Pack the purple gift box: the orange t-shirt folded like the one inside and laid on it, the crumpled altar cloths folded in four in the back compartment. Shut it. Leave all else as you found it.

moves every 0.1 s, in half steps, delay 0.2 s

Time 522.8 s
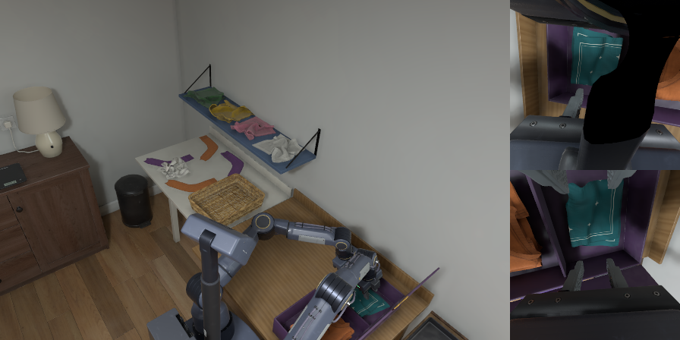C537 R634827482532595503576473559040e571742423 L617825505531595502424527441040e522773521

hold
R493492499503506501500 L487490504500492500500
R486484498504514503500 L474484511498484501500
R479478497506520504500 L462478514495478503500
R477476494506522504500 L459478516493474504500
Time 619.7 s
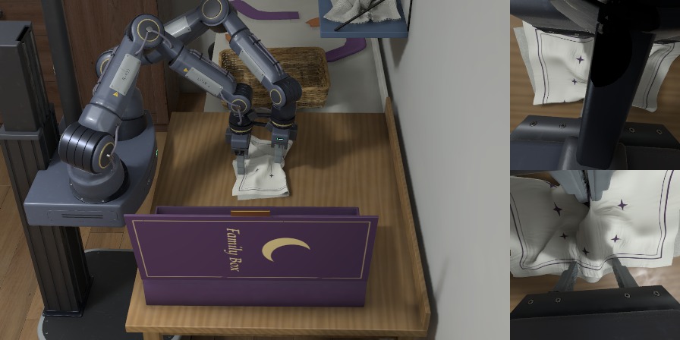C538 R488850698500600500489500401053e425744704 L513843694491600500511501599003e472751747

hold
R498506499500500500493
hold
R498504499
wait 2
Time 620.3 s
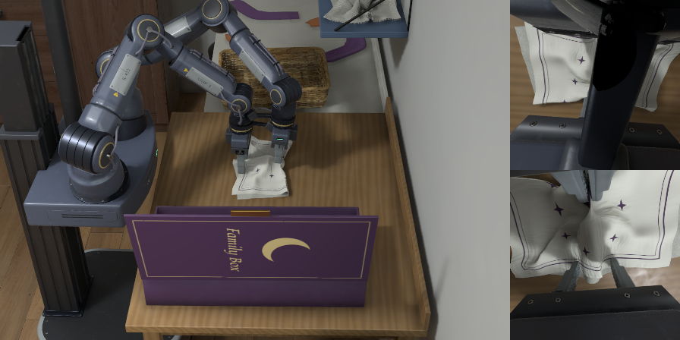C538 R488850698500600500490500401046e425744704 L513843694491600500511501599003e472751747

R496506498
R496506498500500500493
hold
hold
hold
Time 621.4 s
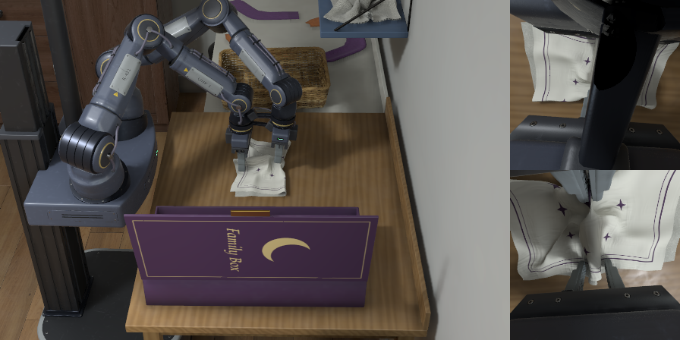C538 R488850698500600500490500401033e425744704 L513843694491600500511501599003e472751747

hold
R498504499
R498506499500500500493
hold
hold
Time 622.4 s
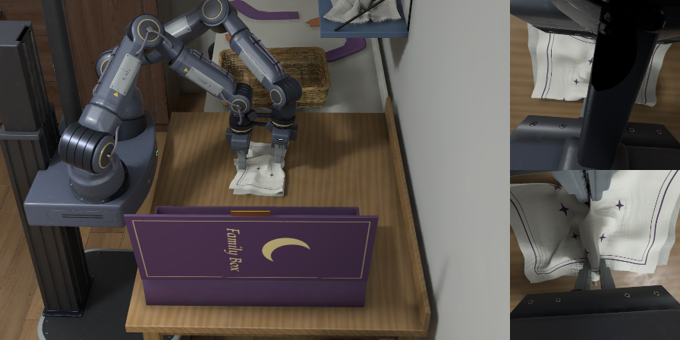C538 R488850698500600500490500401014e425744704 L514843694491600500511501599003e472751747

R496506498500500500494
R496506498500500500494
R498506499500500500494
hold
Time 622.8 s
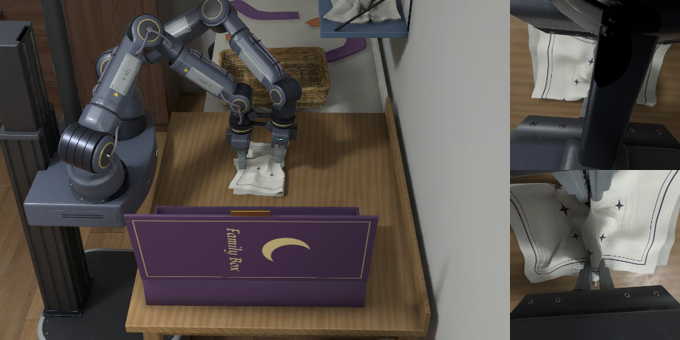C538 R488850698500600500490500401012e425744704 L513843694491600500511501599003e472751747

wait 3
R496504498
hold
hold
R498500499
R498502499
hold
hold
R499500497
hold
hold
R496500498
hold
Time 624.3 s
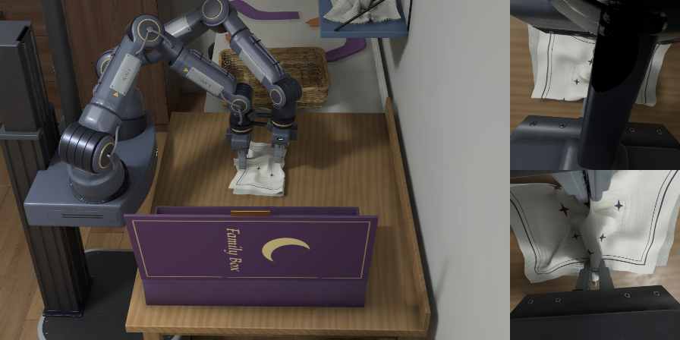C538 R488850698500600500490500401011e425744704 L514843694491600500511501599003e472751747

R498500499
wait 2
R498498499
R498496499
hold
R498496499
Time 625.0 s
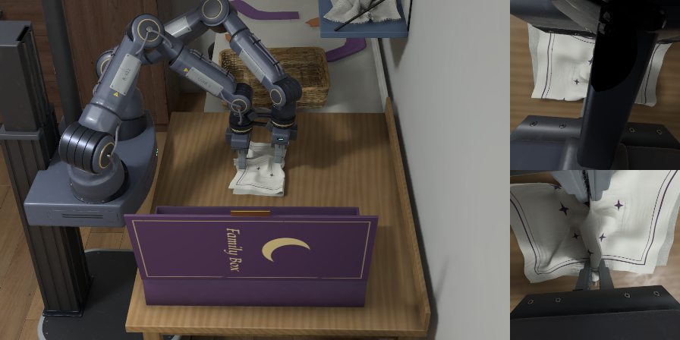C538 R488849698500600500490500401011e425744704 L514843694491600500511501599003e472751747

R498494499
R498492499
R498492499
R498492499
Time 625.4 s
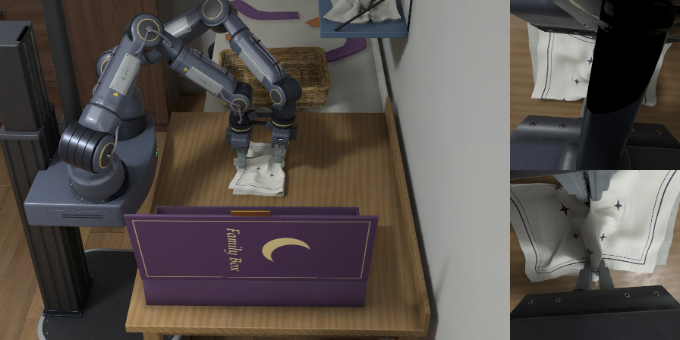C538 R488849698500600500490500401011e425743703 L514843694491600500511501599003e472751747

R498492499
R498492499
R499494497
R499496497
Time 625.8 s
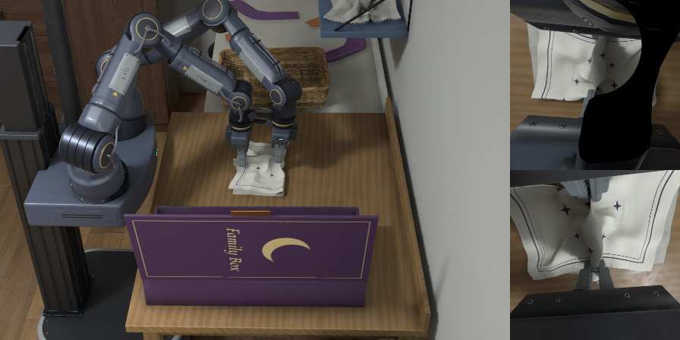C538 R488847698500600500490500401011e424742703 L514843694491600500511501599003e472751747

hold
hold
R498496499
R498492499
R498490499
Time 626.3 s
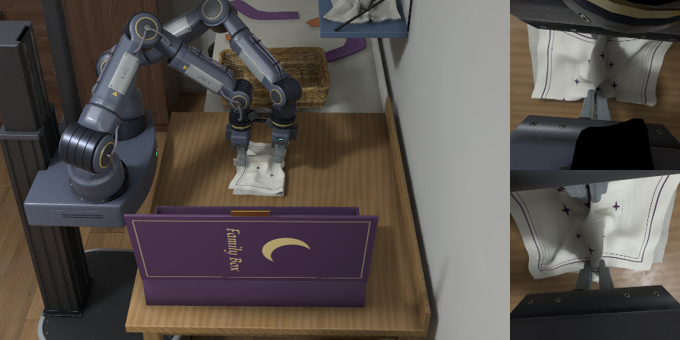C538 R488847698500600500490500401011e424742703 L514843694491600500511501599003e472751747

R498488499
R498486499
R498486499
R498488499
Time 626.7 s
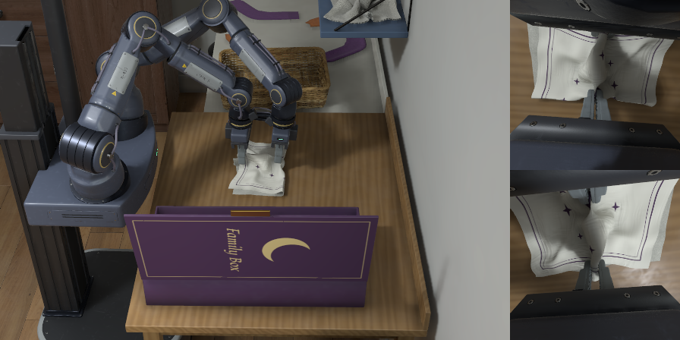C538 R488844698500600500490500401011e423741702 L514843694491600500511501599003e472751747

R498490499
hold
hold
hold
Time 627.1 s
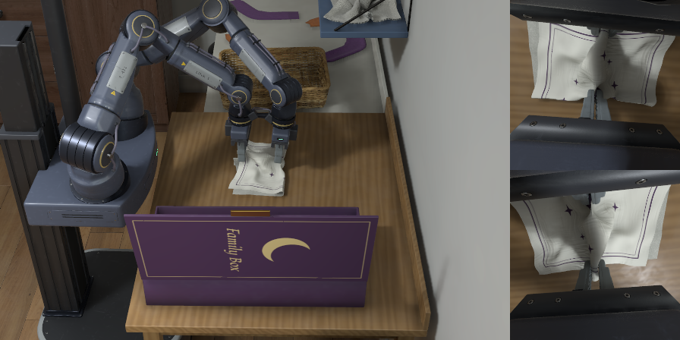C538 R488843698500600500489500401011e423740702 L514843694491600500511501599003e472751747

R498504499
R498512499
R498516499
R496518498503502499500
R496518498
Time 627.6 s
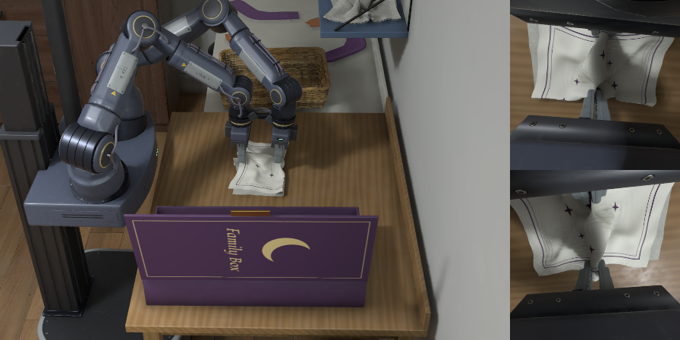C538 R488845698500600500490500401011e424741702 L514843694491600500511501599003e472751747

R499516497500500500509
R498512499
R498508499500500500510e501510507
R498506499501500498507
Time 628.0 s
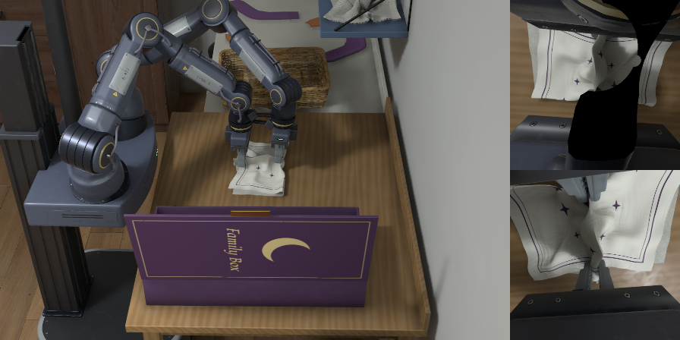C538 R488848698500600500489500401011e425742703 L514843694491600500511501599003e472751747

R498502499501500498515
R498500499500500500500
hold
hold
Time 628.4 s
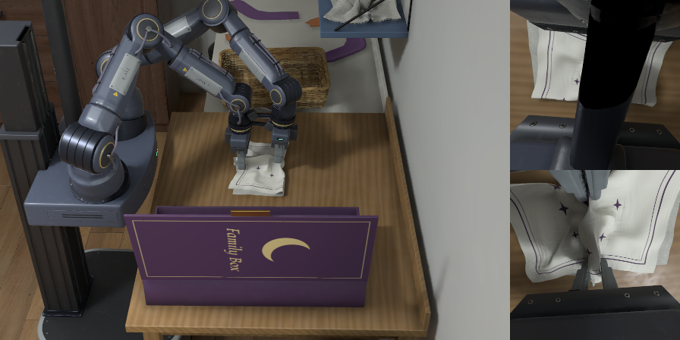C538 R488849698500600500489501401021e425743703 L513843694491600500511501599003e472751747

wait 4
R498500499500500500490
R499500502500500500490
R499502502500500500490
hold
R497500501
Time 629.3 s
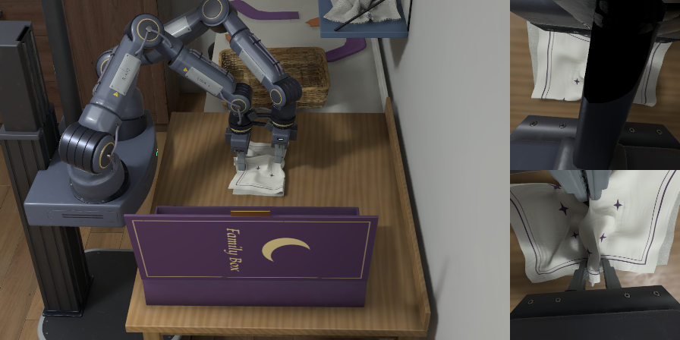C538 R488849698500600500489500401026e425744704 L514843694491600500511501599003e472751747

R497500501500500500492
R497500501500500500492
R498500499500500500492
hold
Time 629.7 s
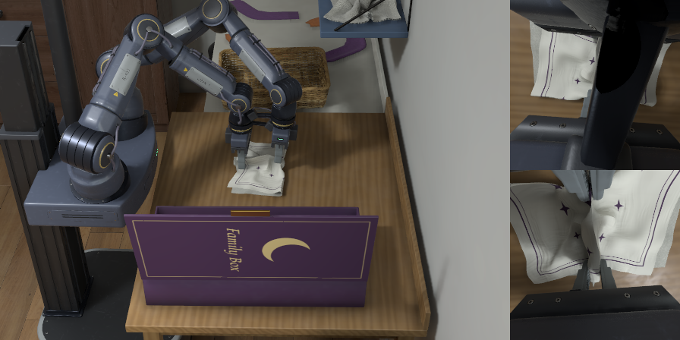C538 R488850698500600500489500401017e425744704 L513843694491600500511501599003e472751747

R498500499501500498494
R498500499501500498494
R498500499500500500494
hold
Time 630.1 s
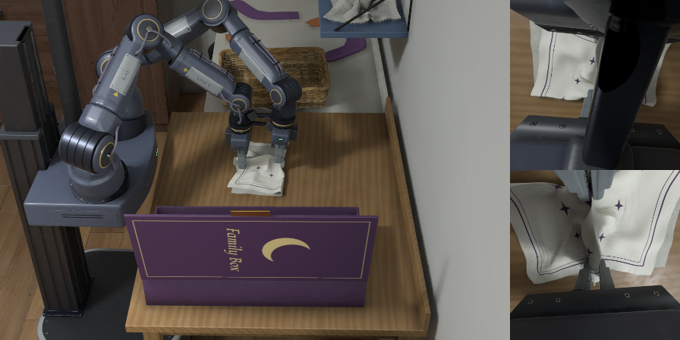C538 R488850698500600500489500401013e425744704 L514843694491600500511501599003e472751747

hold
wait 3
R500498500
R501496498502500501510
R503494499
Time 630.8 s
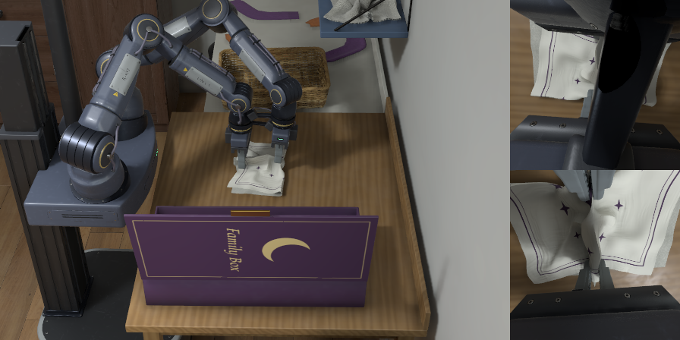C538 R488850698500600500489500401012e425744704 L513843694491600500511501599003e472751747

hold
R500496500
R500498500501500498505
hold
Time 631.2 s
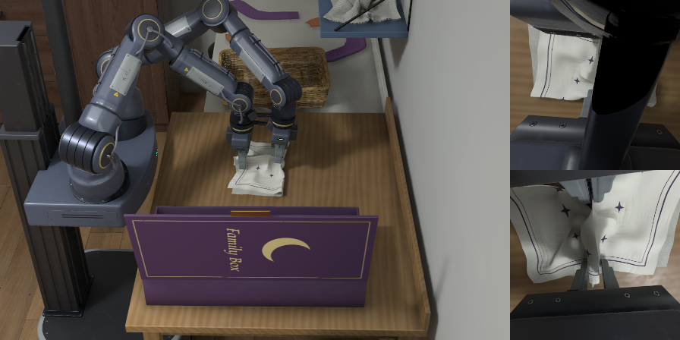C538 R488849698499600501489501401022e426744703 L514843694491600500511501599003e472751747

R496498500
R491498500
R487498501
R483498499
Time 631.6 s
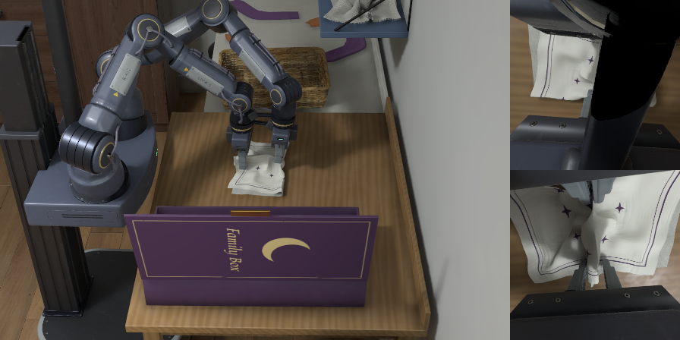C538 R488849699500600501489501401027e425743703 L514843694491600500511501599003e472751747

R478500499
R478500501
R478500501
R484502502
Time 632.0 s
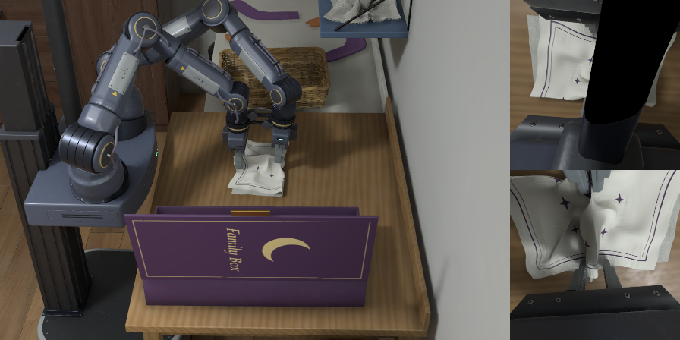C538 R485849699500600501489501401027e422742704 L513843694491600500511501599003e472751747

hold
R496502498
hold
hold
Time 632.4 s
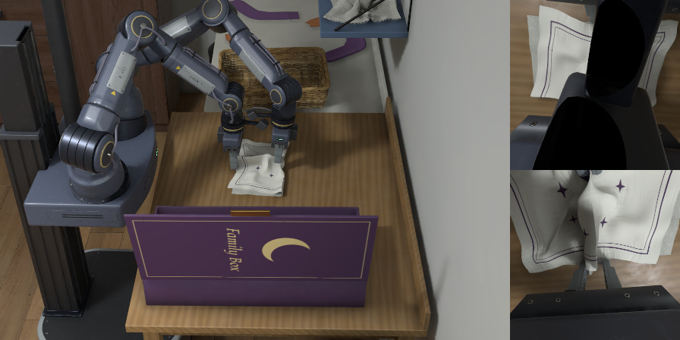C538 R482849699500600501489501401027e421741704 L514843694491600500511501599003e472751747

hold
R500498500500500500493
R499498502500500500485
hold
hold
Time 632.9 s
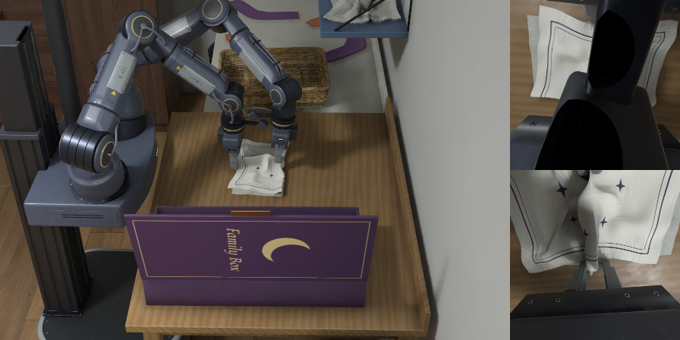C538 R482849699500600501489501401027e421741704 L514843694491600500511501599003e472751747

R497500501500500500484
hold
hold
R500498500500500500495
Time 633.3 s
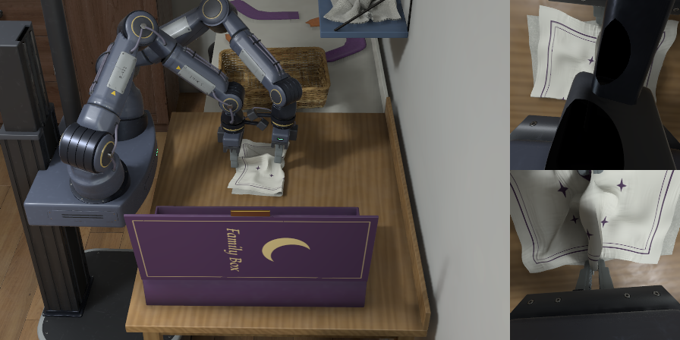C538 R482850700500600501489501401011e421742704 L513843694491600500511501599003e472751747

R500498500500500500495
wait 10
R498496499
hold
R498492499
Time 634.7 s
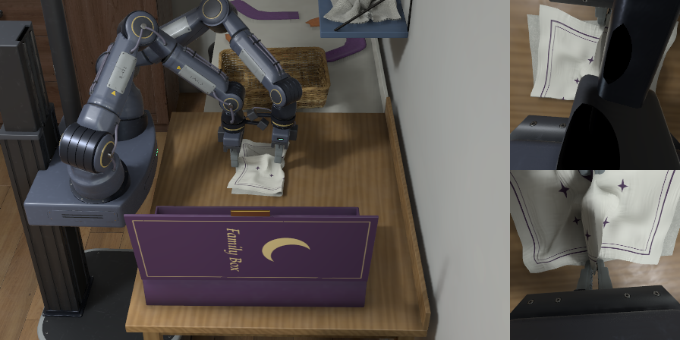C538 R482850700500600501489501401008e421742704 L514843694491600500511501599003e472751747

R496490498
R498488499
R498486499
R498484499
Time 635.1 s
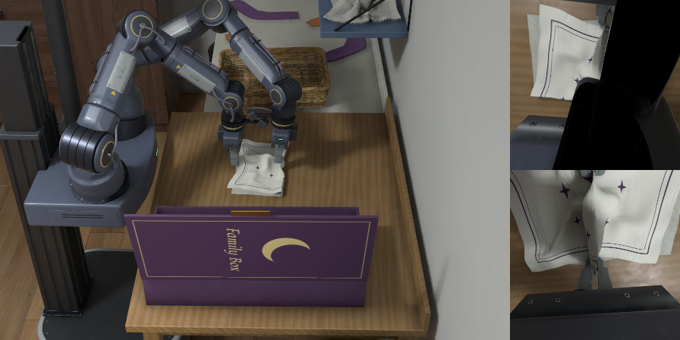C538 R482848700500600501489501401008e420741704 L514843694491600500511501599003e472751747

R499482497e492498503
R499482497e492498503
R498482499
R498486499
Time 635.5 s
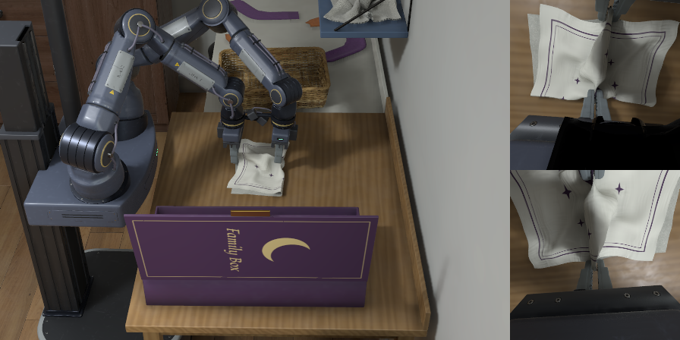C538 R482845700500600501489501401008e419740704 L514843694491600500511501599003e472751747

R498488499
hold
hold
hold
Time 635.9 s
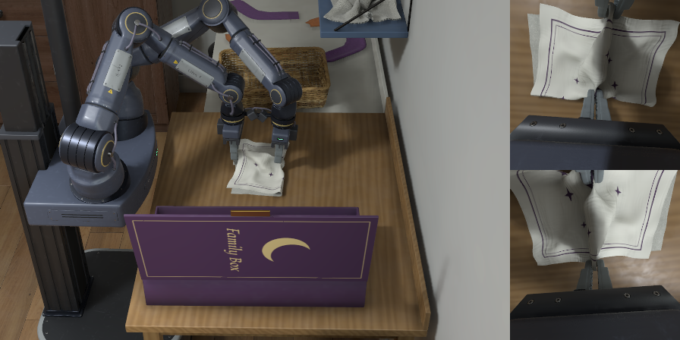C538 R482842700500600501489501401008e418738703 L514843694491600500511501599003e472751747

R501500498
R503500497
R508502497
R512506499
R512508499
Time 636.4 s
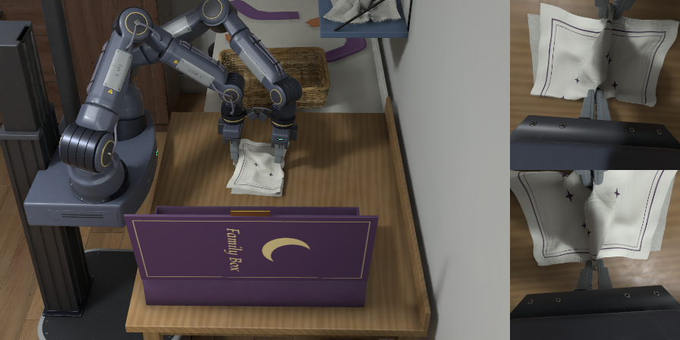C538 R483842700500600501489501401008e419739703 L514843694491600500511501599003e472751747

R510510498
R508512497
R507514499
R504514500
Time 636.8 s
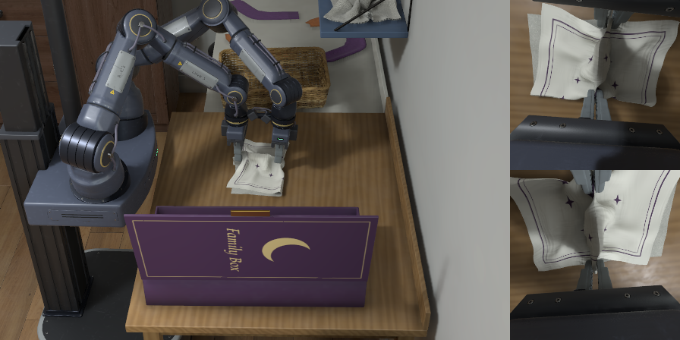C538 R485844699500600501489501401008e422741703 L514843694491600500511501599003e472751747

R503514499500500500507
R499510497
R498506499500500500516
hold
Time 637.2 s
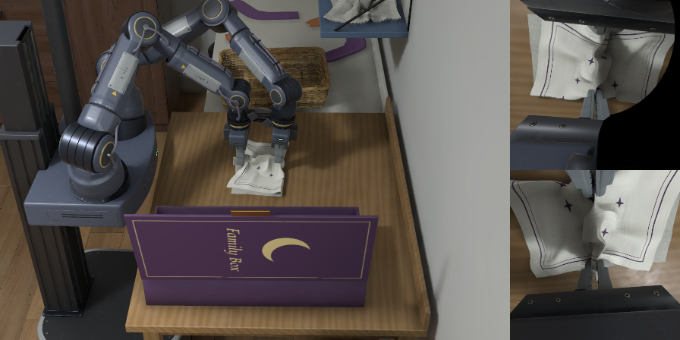C538 R487848699500600500489500401008e424742704 L514843694491600500511501599003e472751747

hold
R499500497
hold
hold
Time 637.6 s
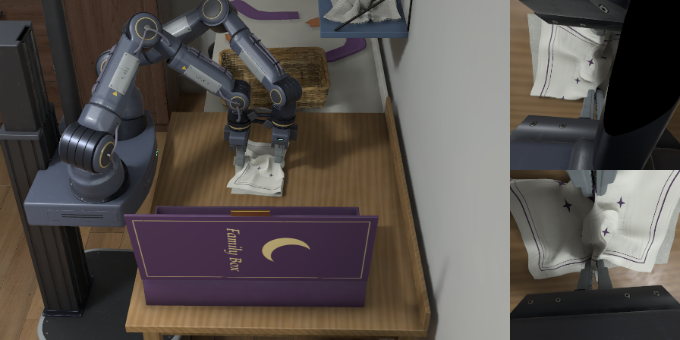C538 R487848699500600500489500401010e424743704 L514843694491600500511501599003e472751747

R498498499500500500504
R496498498
R496498500
R491500500
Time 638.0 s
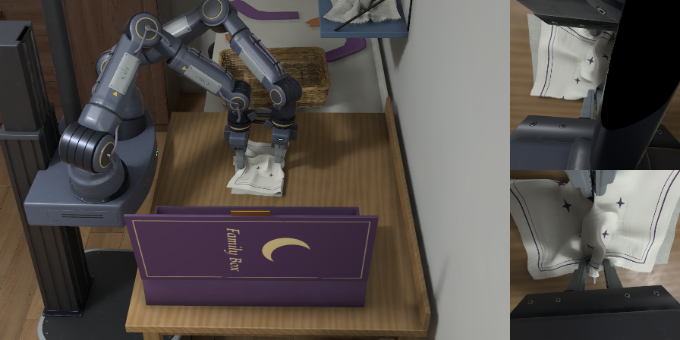C538 R487848699499600500489500401028e424743704 L514843694491600500511501599003e472751747

R488500501
R485500500
R485502500
R487502501
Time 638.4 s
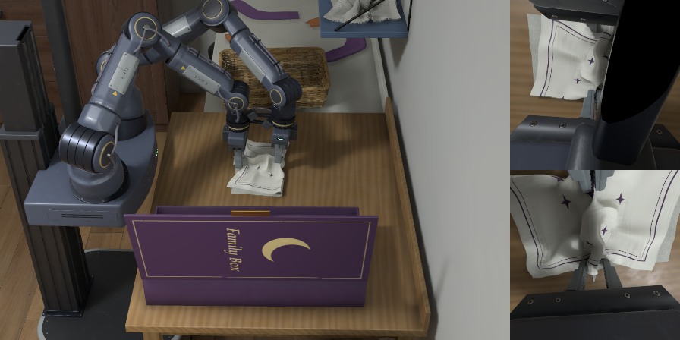C538 R485849699499600500489500401028e423742704 L514843694491600500511501599003e472751747

R488502501
hold
hold
hold
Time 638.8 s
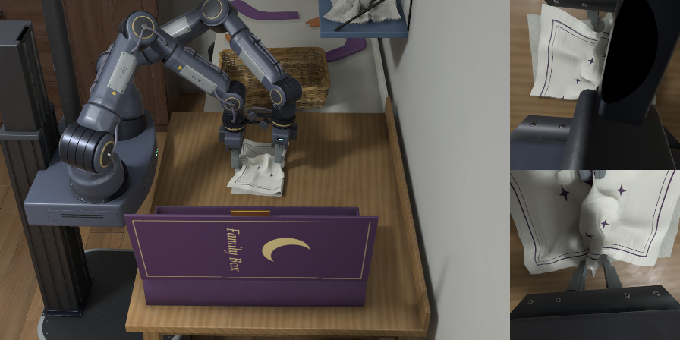C538 R483849700500600500489500401028e421742704 L514843694491600500511501599003e472751747

R499498497501500498492
R500498500
R500500500500500500500
hold
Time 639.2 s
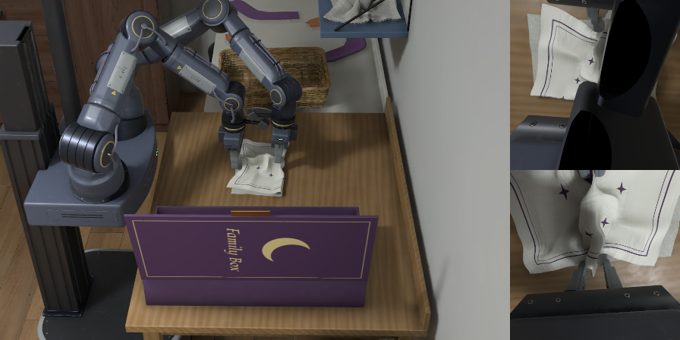C538 R483849700500600501489501401028e421741704 L514843694491600500511501599003e472751747

hold
R498498499
R498498499500500500492
hold
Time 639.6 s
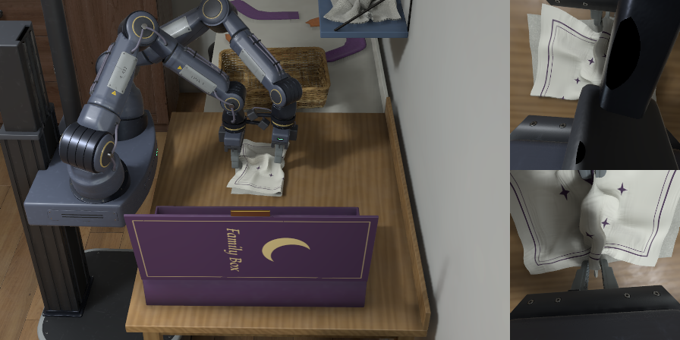C538 R483849700500600500489500401020e422742704 L514843694491600500511501599003e472751747

R498498499
hold
R498498499500500500493
hold
R498500499500500500504
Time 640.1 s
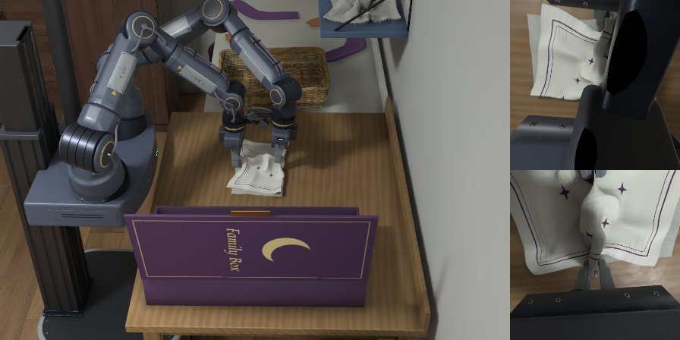C538 R483849700500600500489500401003e422742704 L514843694491600500511501599003e472751747

hold
hold
R498498499
R498498499500500500495
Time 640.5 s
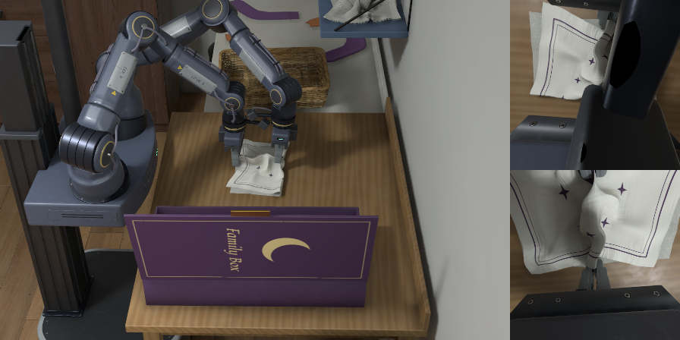C538 R483849700500600500489500401005e422742704 L514843694491600500511501599003e472751747

R498496499
R498492499
R498488499
R498486499
R500486500
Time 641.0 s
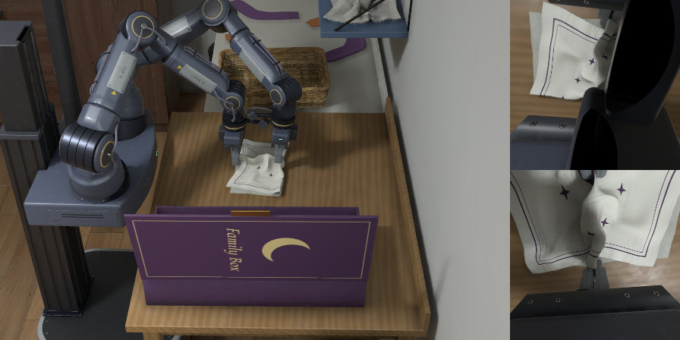C538 R483848700499600500489500401002e421741704 L514843694491600500511501599003e472751747

R500484500
R498482499
R498482499
R498482499
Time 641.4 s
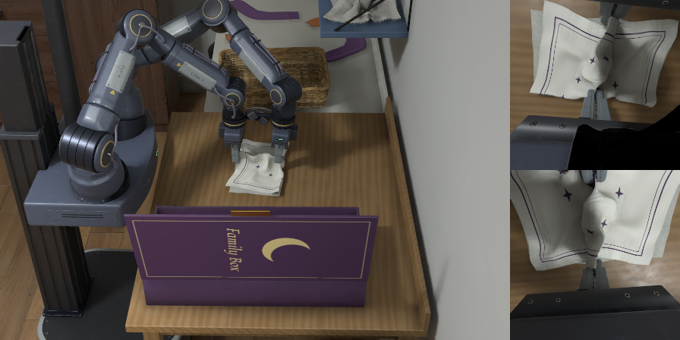C538 R483845700500600500489500401002e420740703 L514843694491600500511501599003e472751747

R498484499
R498486499
R498490499
hold
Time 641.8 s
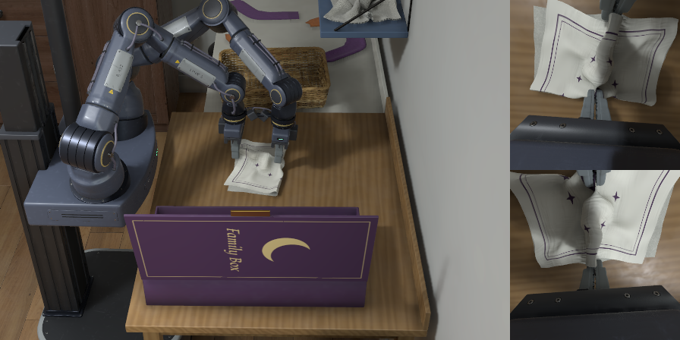C538 R483842700499600500489500401002e419738702 L513843694491600500511501599003e472751747

hold
R499498497
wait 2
R498492499 L498492499
R496484498 L498484499
R496478498 L498476499
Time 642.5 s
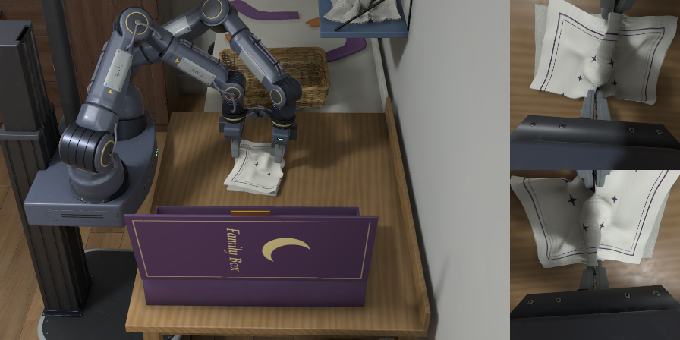C538 R483841700499600500489500401002e419738702 L513843694491600501511501599003e472751747

R498474499 L498472499501502498500
R500470500 L498470499
R498466499e486492498 L499468497
R496464498501502498500 L499466497499500497500
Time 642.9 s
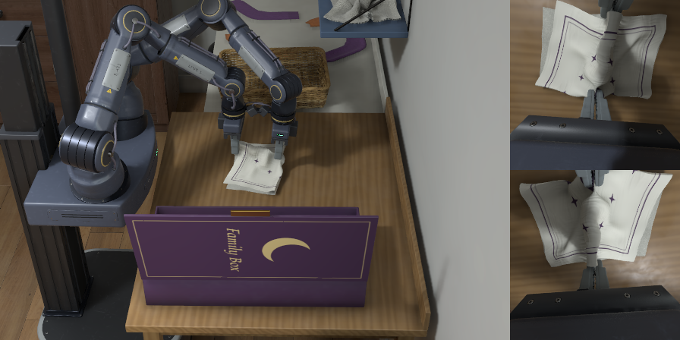C538 R483837700500600500489500401002e417735701 L514838694491600501511500599003e470748748

R498464499 L498464499
R498464499 L496462498499502497500
R498460499 L499460497
R496458498500502500500 L499460497501502498500
